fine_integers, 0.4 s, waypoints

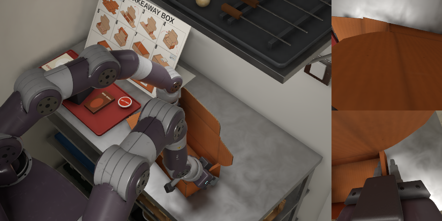R 534 -111 29, 59 -10 -80, -16 -99 1, 22. L 537 99 68, -10 1 -99, -16 -99 1, 0. Base. Camera -163 -623 1311, 46 47 -75, 71 -70 0
53435,-11149,2857,29200,-2340,9601,2156,53656,9890,6779,-31261,2582,1577,0,0,0,0

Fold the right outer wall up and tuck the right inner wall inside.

53632,-11397,3736,29077,-2306,9993,1863,53561,9895,5745,-31242,2585,1611,0,16,-6,-3
